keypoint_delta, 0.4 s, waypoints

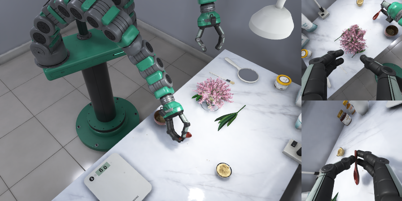R 129 809 481, 38 44 -81, -73 68 2, 0, tips 0 1 140, 12 18 147, -12 18 147. L 261 627 820, 18 86 -47, -98 17 -7, 39, tips 0 29 145, 12 -27 147, -12 -27 147. Camera 891, 0 77 64, 100 0 0

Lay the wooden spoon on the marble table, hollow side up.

R498523485508508509511511512t500502499i500496499m500495498 L500500500495501499504499500t500500500i500500500m500500500
